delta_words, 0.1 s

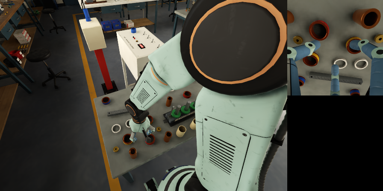R -18 601 258, 1 100 0, -99 1 10, 67, tips 0 -42 146, 36 21 146, -36 21 146. Base. Camera 709, 0 76 65, 100 0 0

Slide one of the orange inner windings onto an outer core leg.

R left 38 up 3 near 26 tipaway 0 open 1t500499500i501500500m500500500
